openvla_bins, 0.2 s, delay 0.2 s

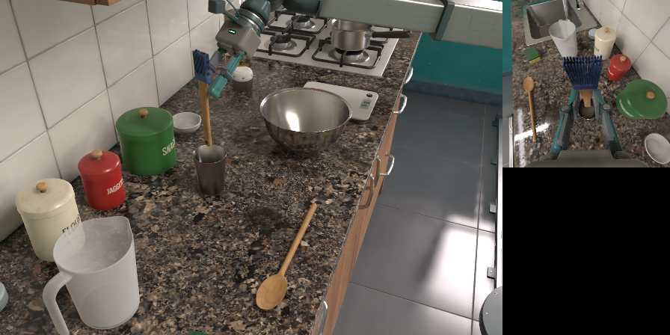R -82 -159 952, -52 85 -8, -74 -39 55, 23. Base. Camera 680, 0 -81 -59

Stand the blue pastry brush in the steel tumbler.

122 154 139 143 137 115 0 128 128 128
